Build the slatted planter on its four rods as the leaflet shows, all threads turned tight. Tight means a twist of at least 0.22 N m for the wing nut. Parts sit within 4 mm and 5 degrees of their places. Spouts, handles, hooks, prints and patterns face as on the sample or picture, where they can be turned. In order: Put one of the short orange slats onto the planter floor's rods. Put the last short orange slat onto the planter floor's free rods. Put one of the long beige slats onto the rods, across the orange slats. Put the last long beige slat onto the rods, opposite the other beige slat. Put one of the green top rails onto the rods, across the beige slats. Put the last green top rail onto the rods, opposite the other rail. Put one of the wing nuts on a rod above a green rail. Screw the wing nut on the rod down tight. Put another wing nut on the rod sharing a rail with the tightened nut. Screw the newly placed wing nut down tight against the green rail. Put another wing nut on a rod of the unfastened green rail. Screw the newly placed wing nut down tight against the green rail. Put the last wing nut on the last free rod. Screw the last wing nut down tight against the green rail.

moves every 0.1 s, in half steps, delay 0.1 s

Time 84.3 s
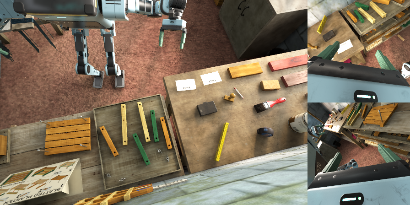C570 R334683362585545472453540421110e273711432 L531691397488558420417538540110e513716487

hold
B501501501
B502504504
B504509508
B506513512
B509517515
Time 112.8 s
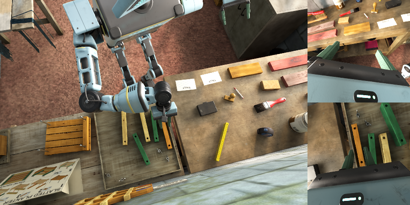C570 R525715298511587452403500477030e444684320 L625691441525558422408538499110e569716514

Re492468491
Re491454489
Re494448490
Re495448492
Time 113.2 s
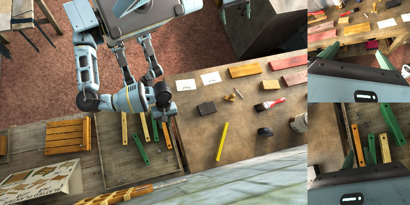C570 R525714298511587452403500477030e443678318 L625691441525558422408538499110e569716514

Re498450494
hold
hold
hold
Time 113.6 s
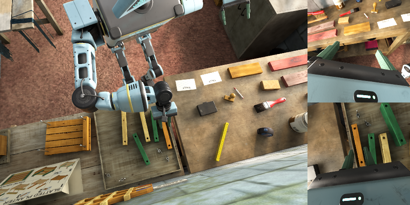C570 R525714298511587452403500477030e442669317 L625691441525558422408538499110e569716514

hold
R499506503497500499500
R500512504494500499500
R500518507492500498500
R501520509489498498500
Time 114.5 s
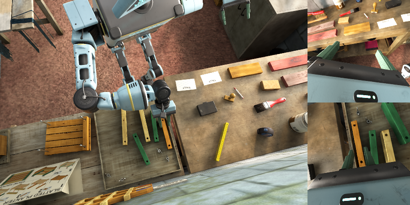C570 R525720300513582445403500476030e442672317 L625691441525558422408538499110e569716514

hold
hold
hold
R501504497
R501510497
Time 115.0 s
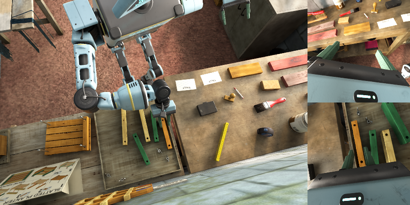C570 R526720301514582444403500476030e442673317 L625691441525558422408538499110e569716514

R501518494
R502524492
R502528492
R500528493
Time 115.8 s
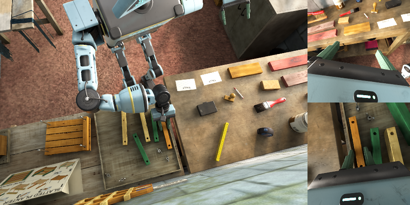C570 R526728298514582444403500476030e442677318 L625691441525558422408538499110e569716514

R502500499500500500470
Re502492499
R500500500
hold
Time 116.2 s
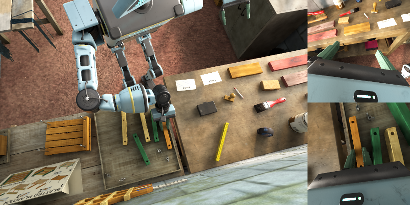C570 R526728298514582444403500476021e442676318 L625691441525558422408538499110e569716514

hold
hold
R500490500
R498478501
R490462499
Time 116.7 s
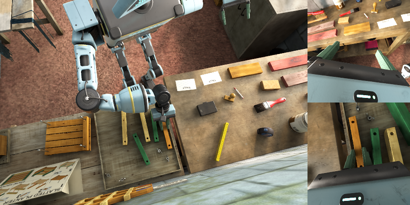C570 R526727298514582444403500476021e442676317 L625691441525558422408538499110e569716514

R480452498
R461444498
R443444500
R423450499
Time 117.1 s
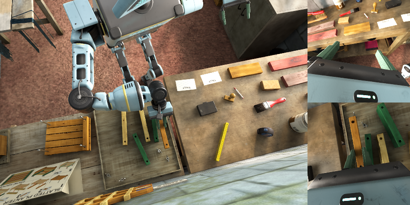C570 R520716298514582444403500476021e438671316 L625691441525558422408538499110e569716514

R409462498500502500500e408474504
R402470498
R399474498501502502500
R396476497
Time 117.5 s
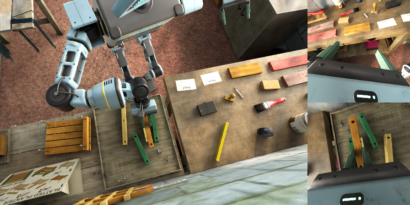C570 R500708297514582444403500477021e419666317 L625691441525558422408538499110e569716514

R397476499500502500500
R397476499500502500500
R396478497e398482552
R398478496500502500500
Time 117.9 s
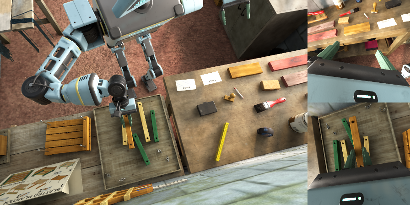C570 R477703297513582444402500478021e396664324 L625691441525558422408538499110e569716514

R399480498500504500500
R396480497
R398480496500504500500
R395482495
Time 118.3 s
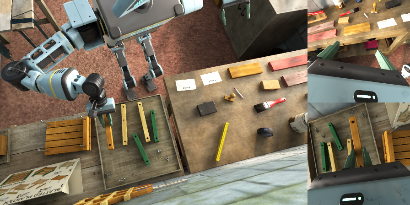C570 R455698295512582444402500480021e375662338 L625691441525558422408538499110e569716514

R398484496501504502500
R396486497
R396490497500504500500
R395492498e456506592
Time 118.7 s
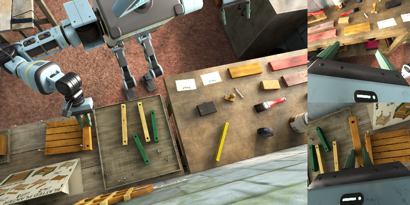C570 R432695294510582444402500482021e360661357 L625691441525558422408538499110e569716514

R397496499498504501500
R395498498
R396500500500504500500
R396504500e485508573
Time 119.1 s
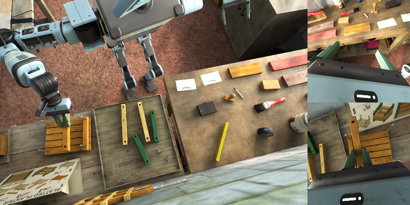C570 R409695294509582444401500485021e352662377 L625691441525558422408538499110e569716514

R400508499
R415508500500502500500
R432508501
R452506499498502501500
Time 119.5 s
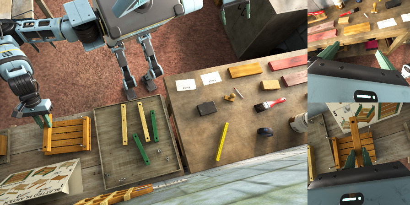C570 R389696293508582444401500486021e349663391 L625691441525558422408538499110e569716514

R472504501
R488502500
R497500499
hold
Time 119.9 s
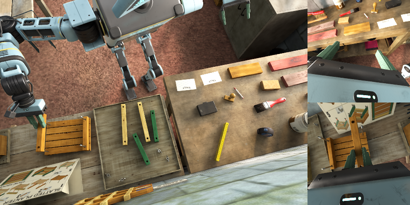C570 R384697293507582443401500487021e349663395 L625691441525558422408538499110e569716514

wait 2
R493500497
R485502495
R479508492500502500500e500508500
R476512492
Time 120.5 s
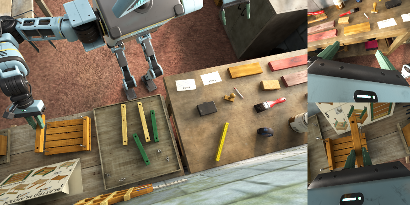C570 R382698293507582443401500487021e349662395 L625691441525558422408538499110e569716514

R481514493500502500500
R488516496
R494514499
R498512501
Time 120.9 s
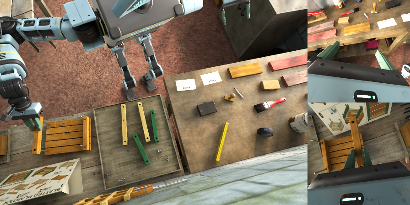C570 R378701291506582443401500488021e349663395 L625691441525558422408538499110e569716514

R500512500
R502506499
hold
R500500500
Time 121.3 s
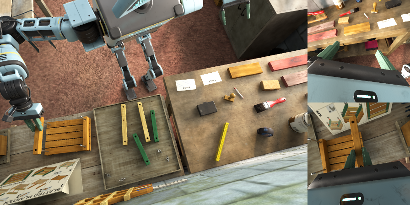C570 R378703291506582443401500488021e349663395 L625691441525558422408538499110e569716514

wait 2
R500506500
R500514500
R500526500
R501538502
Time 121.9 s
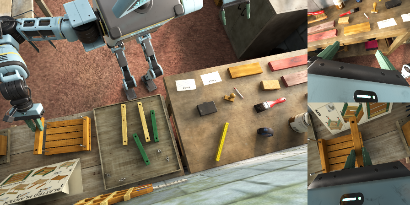C570 R378704291506582443401500488021e349663395 L625691441525558422408538499110e569716514

R500548500e500506500
R500554500e501508494
R500550500e501504497
R501544502e499500498
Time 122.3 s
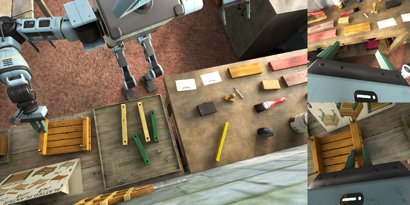C570 R378714291506582443401500488021e349664395 L625691441525558422408538499110e569716514

R501532502e501502494
R500522500
R500514500
R500504500
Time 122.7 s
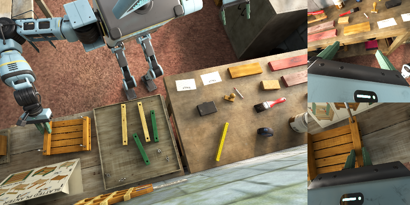C570 R378722291506582443401500488021e349664394 L625691441525558422408538499110e569717514

hold
hold
hold
hold
R500502500502500499514
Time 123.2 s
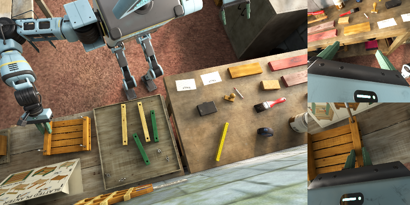C570 R378723291506582443401499488021e349664394 L625691441525558422408538499110e570717514

hold
hold
R500498500
hold
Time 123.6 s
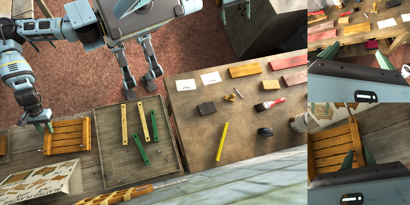C570 R378723291507582444401500488035e349664394 L625691441525558422408538499110e570717514

R500490500
R500478500
R500458500
R502440499498500501503
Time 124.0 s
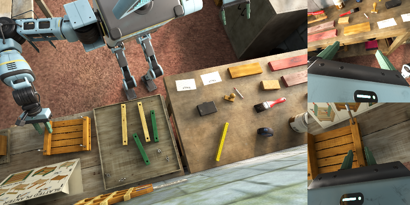C570 R378719291507582444401500488035e349664394 L625691441525558422408538499110e570717514

R510426501e499502506
R524418501e500504496
R543428501e502500480
R563446503500498500500
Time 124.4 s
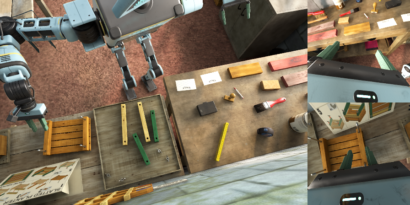C570 R382703291506582443401500488038e349664395 L625691441525558422408538499110e569716514

R583462504499496498500
R596478506
R604492508498498501500
R604498508498496501500
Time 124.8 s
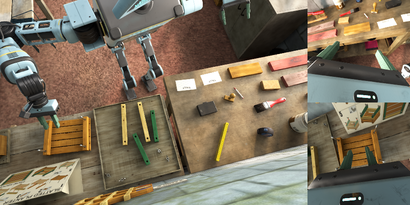C570 R400696293508581443401500487038e350662387 L625691441525558422408538499110e569716514

R605502509
R606506511499496498500
R606510511
R605514512500496500500
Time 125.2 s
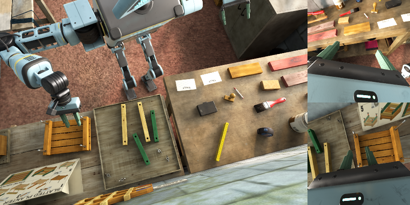C570 R424696295509581442401500484038e354661372 L625691441525558422408538499110e569716514

R604514515
R602516519500498500500e553502405
R601518521500496500500e564500407
R602520523e574498408
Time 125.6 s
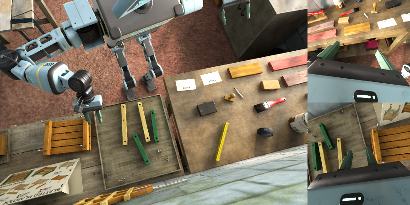C570 R446700299511581442402500482038e364662352 L625691441525558422408538499110e569716514

R600524527500496500500
R597524531
R595528537500498500500
R594528540500496500500e605512434
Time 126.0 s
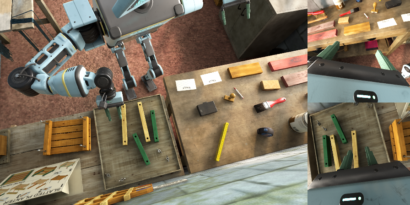C570 R468705306512581442402500480038e382663333 L625691441525558422408538499110e569716514

R591528542499496498500e602512445
R585528545e606518454
R570526543497498499500e595520466
R556522536
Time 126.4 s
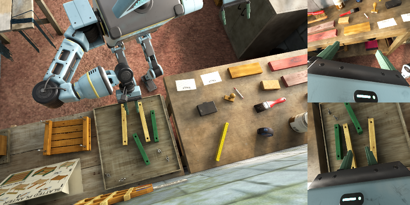C570 R487711316513580442402500478038e405667321 L625691441525558422408538499110e569716514

R538516526
R522510517500498500500
R510506508
hold
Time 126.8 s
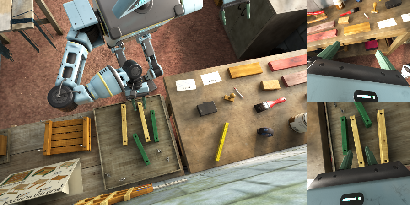C570 R494714321514580441403500477038e418670317 L625691441525558422408538499110e569716514

hold
hold
hold
R502502492499500498500
R505508478497500499500
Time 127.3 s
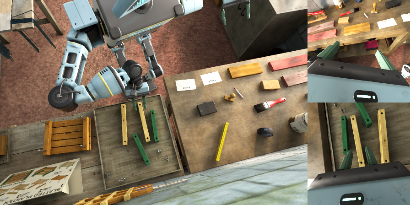C570 R495714321514580441403500477038e418670317 L625691441525558422408538499110e569716514

R510516460493500500500
R515522445489500498500
R518524439489500498500e496504500
R516524440491500496500
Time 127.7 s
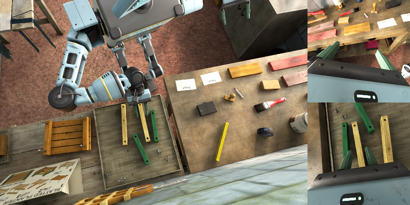C570 R497718311515576436403500477038e417672318 L625691441525558422408538499110e569716514

R514518455492500498500
R507512474494498499500
R504504488
R500500496499500498500
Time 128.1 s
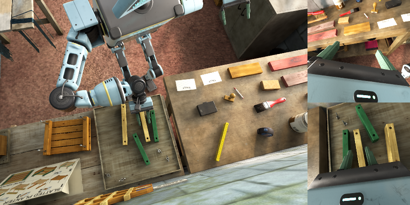C570 R500722303516572433403500476038e417673318 L625691441525558422408538499110e569716514

R500500500
hold
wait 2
R500504500
R501508497
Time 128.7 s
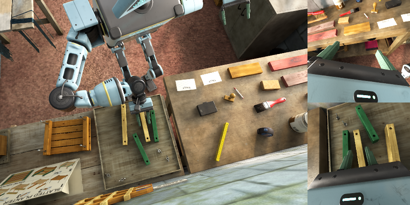C570 R500722303517572433403500476038e417674318 L625691441525558422408538499110e569716514

R501516494
R503524493
R502528492
R502526492
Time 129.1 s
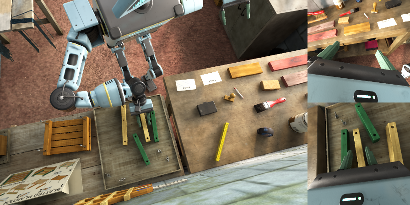C570 R500725302516572433403500476038e417675318 L625691441525558422408538499110e569716514

R501520494
R501512497
hold
R500502500
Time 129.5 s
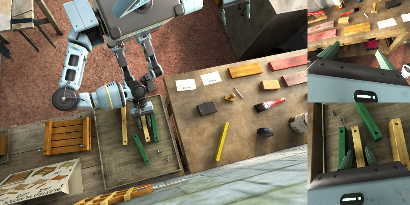C570 R500729300517572433403500476038e417678319 L625691441525558422408538499110e569716514

R500500500500500500462
hold
hold
R500500500
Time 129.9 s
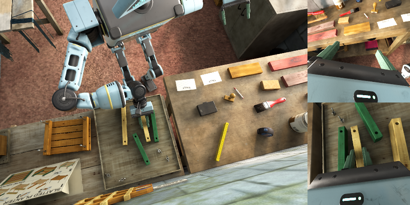C570 R500730300516572433403500476022e417678319 L625691441525558422408538499110e569716514

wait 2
R500490500
R499478498
R493458497500504500500e498472497
R483442496500510500500
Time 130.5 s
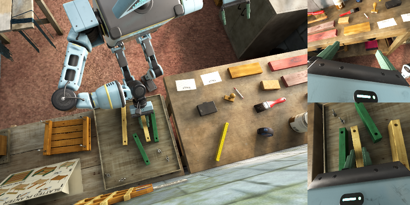C570 R500728300516572433403500476021e417677318 L625691441525558422408538499110e569716514

R468432490500516500500
R453434485500522500500
R438440480500530500500
R430450478498536501500e470472505
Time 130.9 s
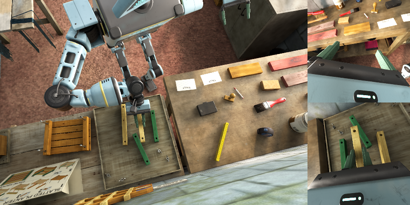C570 R494714298509572431401501487021e413670318 L625691441525558422408538499110e569716514

R424460477499538503500
R422466478501540502500
R422472478500540500500e466470510
R422474478500538500500e470454512
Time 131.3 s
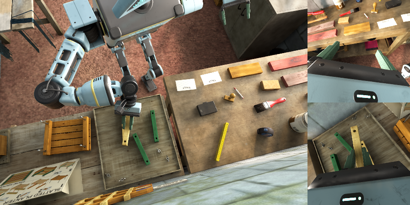C570 R477705293489572432401500515021e407665320 L625691441525558422408538499110e569716514

R422474481500538500500e469452515
R420478482500538500500e466454517
R418482483500538500500e467458519 Le501500502
R418482483501538502500e470466519
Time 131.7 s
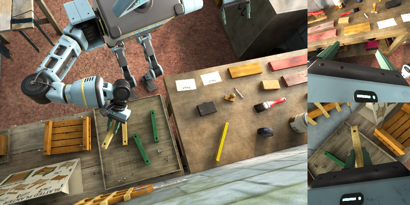C570 R460700288471572437410501543021e399656323 L625691441525558422408538499110e569716514

R419482485501538502500e472466520
R419484485500538500500e469470522
R420486486500538500500e466484521
R419488487500538500500e470496519
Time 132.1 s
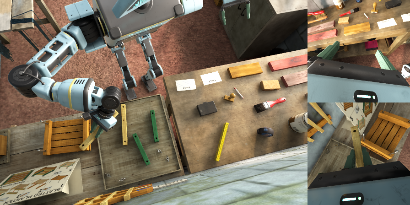C570 R442696285454572448426500567021e392648327 L625691441525558422408538499110e569716514

R417492489500538500500
R418494490500536500500
R416496491500538500500
R415498492500538500500
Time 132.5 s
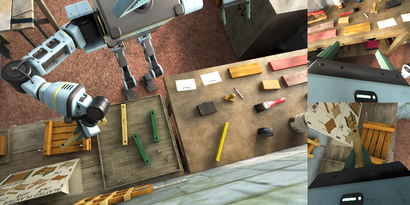C570 R424694282442573464447500585021e385649332 L625691441525558422408538499110e569716514

R416504494500536500500
R419510495500536500500e481506515
R429516495500532500500e486504511
R441516497498526501500e489504509
